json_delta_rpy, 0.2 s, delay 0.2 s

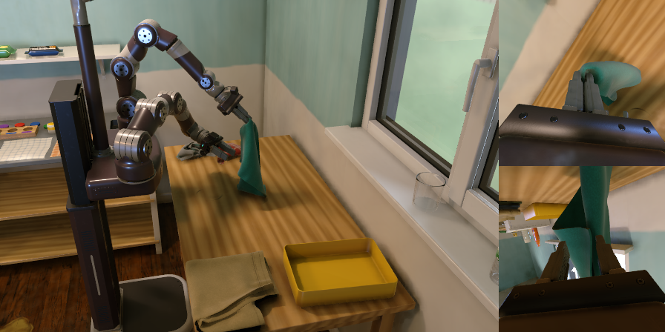R 437 104 190, 65 -70 -30, 73 69 -3, 44. L 504 58 367, 68 -20 -71, -71 -44 -55, 6. Base. Camera 124 -1555 1074, 21 85 -49, 97 -23 1

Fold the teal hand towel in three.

{"right": {"position": {"x": 7.0, "y": -8.0, "z": -2.7}, "rotation": {"roll": -0.9, "pitch": -0.6, "yaw": -0.2}}, "left": {"grip": 0.08}}
